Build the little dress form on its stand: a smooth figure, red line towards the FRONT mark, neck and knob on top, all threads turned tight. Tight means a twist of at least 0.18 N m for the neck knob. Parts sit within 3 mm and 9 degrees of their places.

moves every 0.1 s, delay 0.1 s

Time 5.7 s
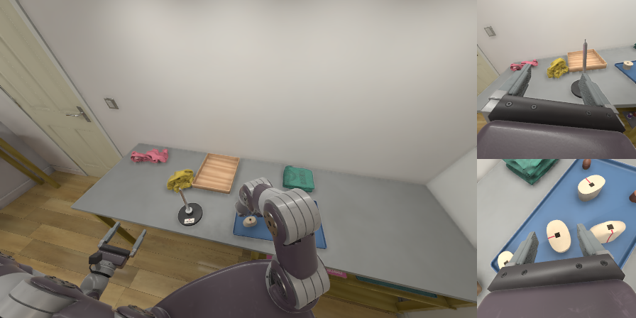C544 R541711368561567543558500418077e516608318 L393665320513508599593535485094e377593263 E482543

hold
hold
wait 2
R502499499
hold
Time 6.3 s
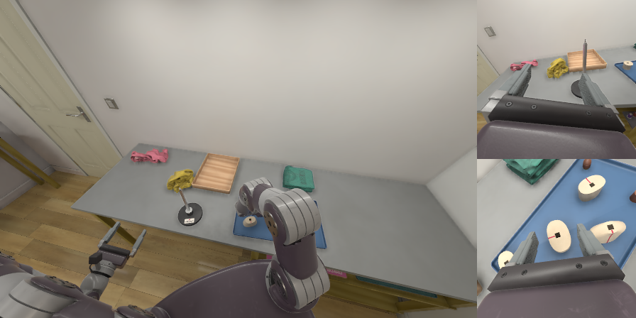C544 R541711368560567543558500419077e516608319 L393665320513508599593535485094e377593263 E482543

hold
hold
R502504500
R504510501
R506518503
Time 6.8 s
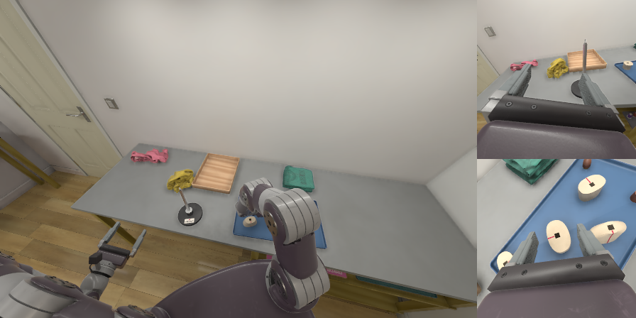C544 R542712368560567543558500419077e516609319 L393665320513508599593535485094e377593263 E482543

R508524505
R510527505500499500500
R510526505
R507520503
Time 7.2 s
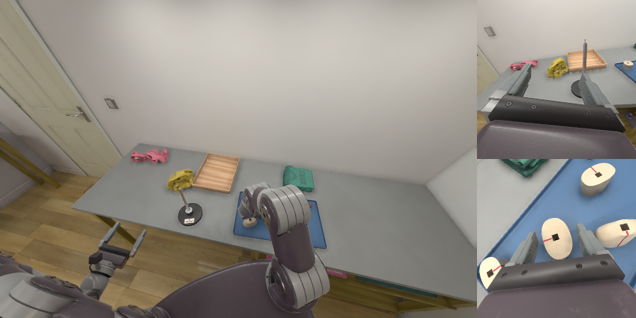C544 R545723370561567543558500419077e518618321 L393665320513508599593535485094e377593263 E482543

R503513501
R501506500
hold
hold
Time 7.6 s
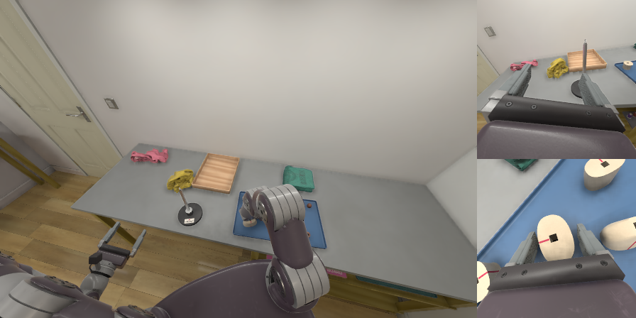C544 R546728371560567543558500419077e519624323 L393665320513508599592535485094e377593263 E482543

R501499499500500500463
hold
hold
hold
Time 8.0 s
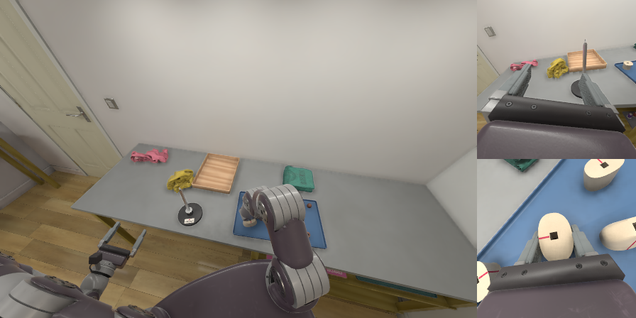C544 R546727371561567543558500419056e519624323 L393665320513508599592535485094e377593263 E482543

R500501499
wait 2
R501495499
R500488499
R496476500499497502500
R491468500498494504500
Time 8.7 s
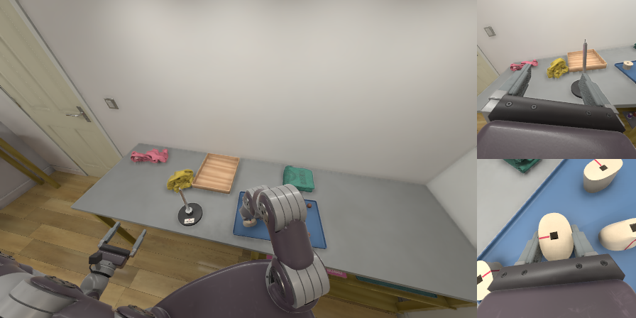C544 R546725371560567543559500419055e519622322 L393665320513508599592535485094e377593263 E482543

R485469499496490506500
R479476499494486507500
R477482499492485508500
R476486499492484508500
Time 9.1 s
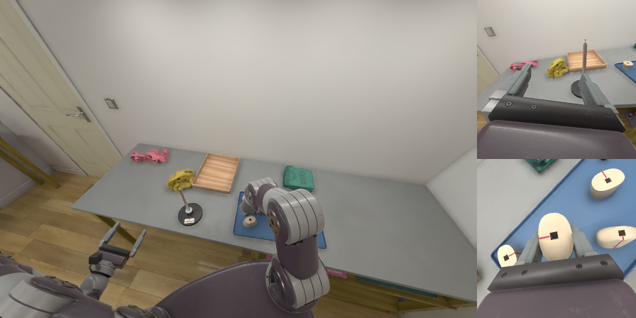C544 R539713371548574548570501428055e520607318 L393665320513507599592535485094e377593264 E482543

R476486500492483508500
R476486499492483507500
R475486498493483506500
R475486498494482506500
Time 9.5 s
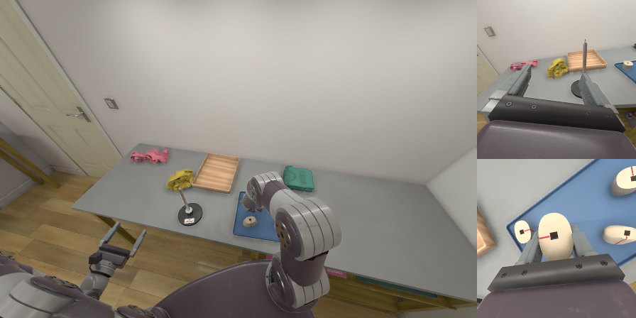C544 R529707371528583547585502447055e522596315 L393665320513508599592535485094e377593263 E482543

R476485498494482505500
R478486499495483504500
R483490499496487503500
R489493499497491503500
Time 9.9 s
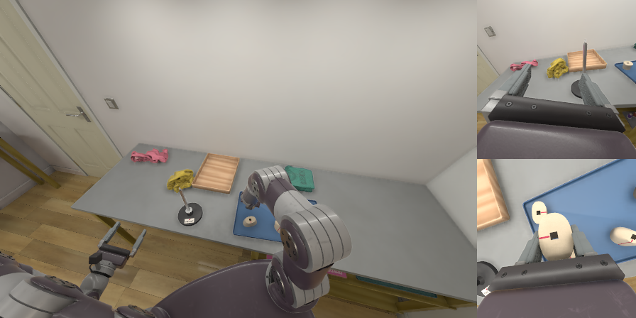C544 R518701370510589545595504470055e522589314 L393665320513508599592535485094e377593264 E482543

R488492499498490503500
R484489498498487503500
R480487498498484502500
R477485498498482503500
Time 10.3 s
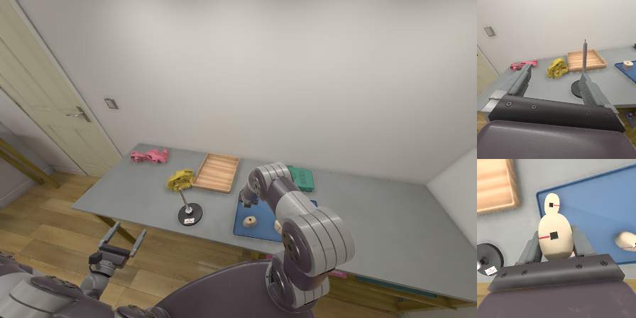C544 R512698369500590543599507486055e523585313 L393665320513508599592535485094e377593263 E482543

R476485498498481503500
R477485498499481503500
R480486498500483502500
R483488498500485502500
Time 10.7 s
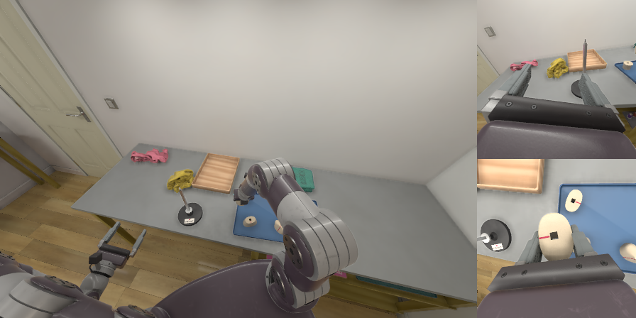C544 R502692369486591538599510513055e522580312 L393665320513508599593535485094e377593263 E482543

R488491498500489502500
R491492499500492502500
R487490499501489502500
R481487498502484502500
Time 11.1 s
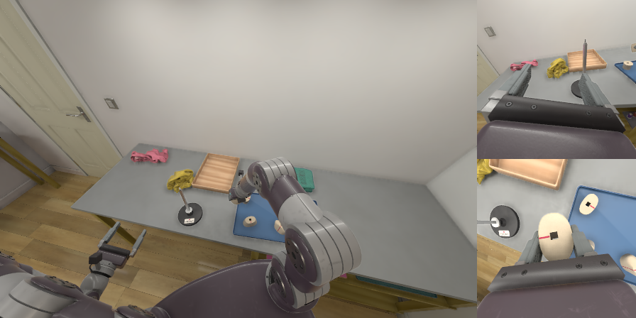C544 R496688368477591535595512530055e522579310 L393665320513508599593535485094e377593263 E482543

R478485497502482502500
R478484497502481503500
R478484498503481503500
R479484498504482503500
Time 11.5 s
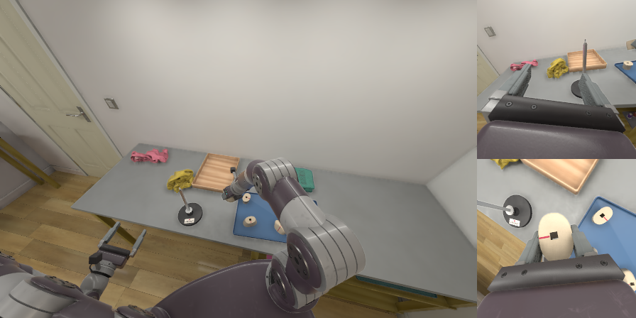C544 R486682367466589531584514553055e522577308 L393665320513508599593535485094e377593264 E482543

R482486498504485503500
R486490498503488503500
R489491499502490503500
R490491498502491502500
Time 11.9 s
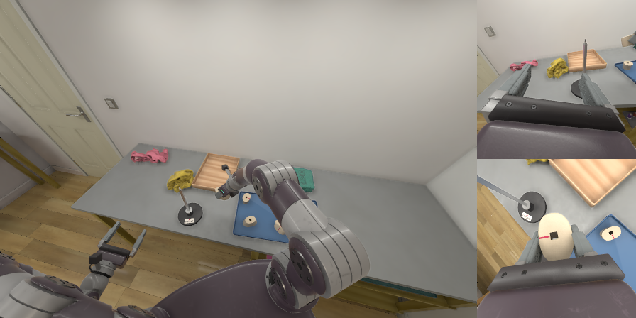C544 R478677367456586526569513571055e522578307 L393665320513508599593535485094e377593264 E482543

R486489498503488503500
R481486497505484504500
R479485497505482505500
R479484497505482505500
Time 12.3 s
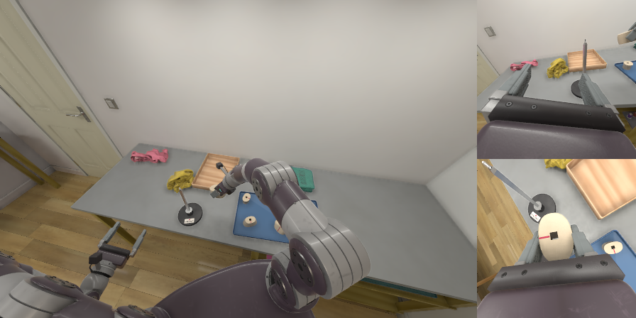C544 R471672366449583521554512584055e522578306 L393665320513508599593535485094e377593263 E482543

R479484497506482506500
R479483497506482507500
R479484497505483507500
R480484497505483507500
